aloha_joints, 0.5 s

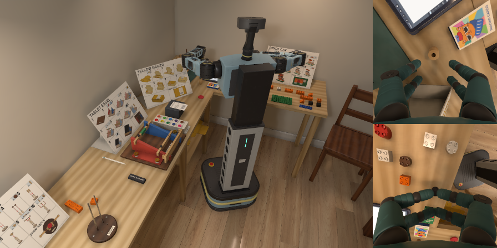R joints 74 63 -87 124 77 -84 -101, 386 -215 121, 0 0 -100, -95 30 0, 4, tips 19 -9 109, 19 11 109, -19 6 107, -19 -7 107. L joints 78 21 -88 56 82 -82 63, 593 157 97, 0 0 -100, -89 -46 0, 51, tips 19 33 131, 19 -34 131, -19 -34 131, -19 34 131. Torso joints 712. Base. Camera -1366 636 1212, 76 -14 -64, -18 -98 1
[1.358, 0.366, -1.529, 0.976, 1.423, -1.434, 1.093, 0.46, 0.019, 0.033, 0.131, 0.019, -0.034, 0.131, -0.019, -0.034, 0.131, -0.019, 0.034, 0.131, 1.284, 1.092, -1.523, 2.158, 1.344, -1.473, -1.765, 0.03, 0.019, -0.009, 0.109, 0.019, 0.011, 0.109, -0.019, 0.006, 0.107, -0.019, -0.007, 0.107, 0.712, 0.000, 0.000, 0.000]

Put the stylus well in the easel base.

[1.264, 0.277, -1.533, 0.799, 1.386, -1.334, 1.014, 0.30, 0.019, 0.024, 0.131, 0.019, -0.025, 0.131, -0.019, -0.024, 0.131, -0.019, 0.025, 0.131, 1.284, 1.092, -1.523, 2.158, 1.344, -1.473, -1.765, 0.00, 0.019, -0.006, 0.107, 0.019, 0.006, 0.106, -0.019, 0.005, 0.106, -0.019, -0.005, 0.106, 0.712, 0.000, 0.000, 0.000]
